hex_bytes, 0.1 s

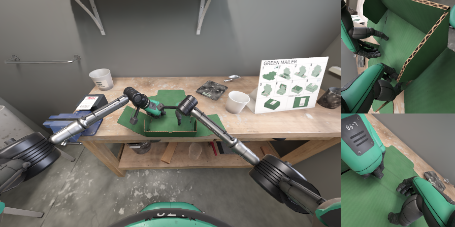R 46 471 424, 0 100 3, 0 -3 100, 59, tips 15 11 124, 21 85 125, 4 85 125, -12 85 122, -28 86 110. L -106 483 454, -26 87 42, -96 -26 -6, 10, tips 14 -52 119, 22 -59 121, 2 -94 121, -12 -87 122, -27 -70 109. Base. Head 0 43. Camera 504, 0 71 70, 100 0 0

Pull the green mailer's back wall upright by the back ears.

8008008008008008005F68008008008008008008008008008008008008008008007D77F77BA8357DC7EAFFF80080080080080080080A812801800800800800800800800800800800800
